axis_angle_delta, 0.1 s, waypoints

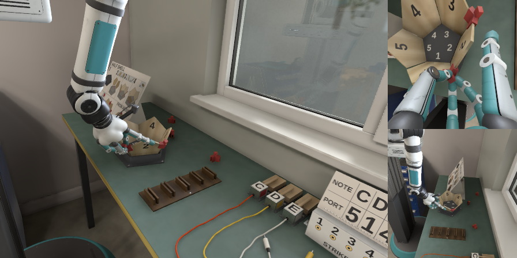R 318 -131 91, 49 28 -82, -65 -51 -56, 5, tips 0 -13 146, 95 -30 143, 6 8 145, -5 7 144, -89 -29 145. Base. Camera 50 -834 486, 58 71 -40, 79 -60 7

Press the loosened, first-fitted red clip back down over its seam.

position: 0.0 0.2 -1.1; rotation: 0.47 0.82 0.31 1.0; gripper: 1.1; thumb: 0.0 2.7 -2.0; index: 0.4 -0.1 -0.4; middle: -1.4 -2.0 -1.7; ring: 1.2 -1.9 -1.5; little: 0.0 0.0 0.0
base: 0.0 0.0 0.1
